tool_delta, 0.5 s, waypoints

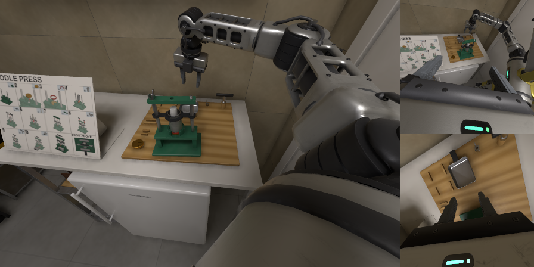R -38 252 578, -6 95 30, 96 14 -24, 50. L -371 -91 9, 45 49 75, 86 0 -51, 110. Base. Head -42 43. Camera 466, 0 68 73, 100 0 0

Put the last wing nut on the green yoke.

R596558673482528501500 L500500500 B500500500
